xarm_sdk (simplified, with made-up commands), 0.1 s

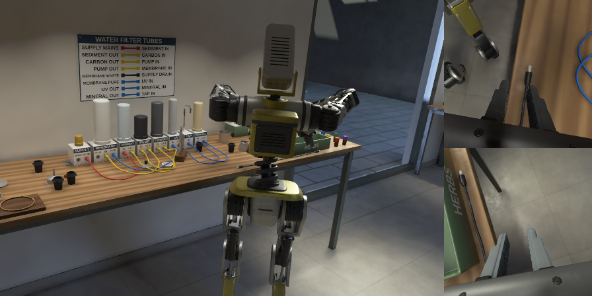R 544 -248 114, 28 -42 -87, -83 -55 0, 27. L 363 75 95, -32 39 -87, 78 63 0, 27. Base. Camera -1544 95 727, 95 6 -31, 9 -99 7
right.set_servo_cartesian([544.5, -247.9, 113.9, -180.0, -29.9, -56.4])
right.set_gripper_position(209)
left.set_servo_cartesian([362.7, 74.6, 94.5, -179.8, -29.9, 129.0])
left.set_gripper_position(206)
base.move(0.0, 0.0, 0.0)

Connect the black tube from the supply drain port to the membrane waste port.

right.set_servo_cartesian([544.4, -248.0, 113.9, -180.0, -29.9, -56.4])
left.set_servo_cartesian([364.3, 78.8, 87.5, -179.8, -29.9, 129.3])
